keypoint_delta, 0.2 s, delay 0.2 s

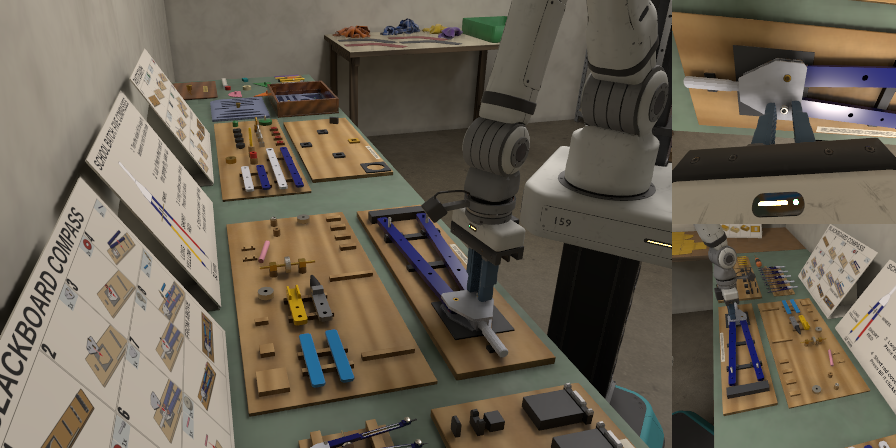R 210 467 726, 0 100 0, -38 0 92, 18. Base. Camera 511, -1 44 90, 100 1 0

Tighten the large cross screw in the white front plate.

R500499500493500516507500483 B500500500
